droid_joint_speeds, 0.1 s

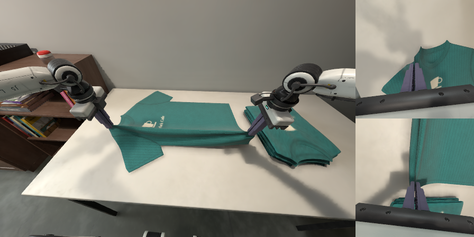R joints 114 53 -120 102 -84 71 -44, 497 -288 111, 14 0 -99, 99 0 14, 4. L joints 100 63 -101 101 -91 80 -52, 491 343 110, 14 0 -99, 99 0 14, 4. Torso joints 334. Base. Camera 152 6 507, 71 5 -70, 7 -100 0

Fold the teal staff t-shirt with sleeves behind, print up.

[0.17, 0.03, 0.09, 0.08, -0.11, 0.07, 0.09, 0.99, 0.12, -0.03, 0.13, -0.06, 0.02, 0.08, -0.03, 1.00, 0.000, 0.000, 0.000, 0.00]
